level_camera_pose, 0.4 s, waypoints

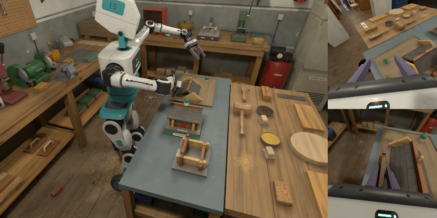R 101 844 1450, 19 69 69, 96 0 -27, 27. L 326 675 1703, 58 62 -52, -67 0 -75, 89. Base. Camera 881, 0 59 81, 100 -1 0
R525711612519569569596500473027 L582669676558562448433500425089 B500500500

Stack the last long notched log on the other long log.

R525711612519569569596500473000
